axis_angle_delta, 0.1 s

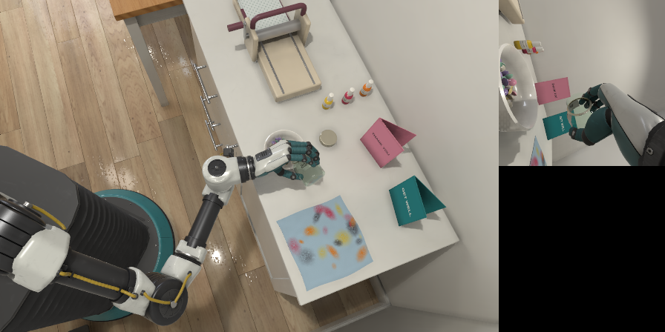R 448 -597 925, 15 -90 -41, 77 -16 62, 51, tips 17 14 124, 21 80 125, 4 80 125, -13 77 121, -28 74 109. Camera 131 -555 1751, 30 10 -95, 42 -91 3

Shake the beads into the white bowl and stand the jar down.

position: -1.9 -2.2 0.1; rotation: 0.41 -0.81 -0.42 15.5; gripper: 3.6; thumb: 0.1 3.5 -0.9; index: 0.0 -1.9 -0.3; middle: 0.1 -1.2 -0.2; ring: 0.0 -0.4 -0.1; little: 0.0 0.0 0.0
